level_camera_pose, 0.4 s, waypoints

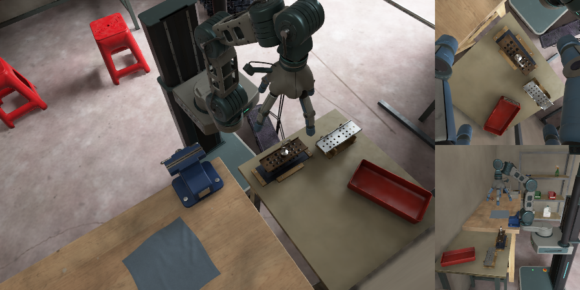R 121 619 482, 0 100 0, 81 0 59, 160, tips 0 -93 158, 93 0 158, 0 93 158, -93 0 158. Base. Camera 1874, -8 85 52, 100 10 0
R530655371500600500581500559160t500500500i500500500m500500500r500500500 B500500500

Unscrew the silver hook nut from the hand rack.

R532664372500600500599500515138t500517499i484500499m500484499r516500499
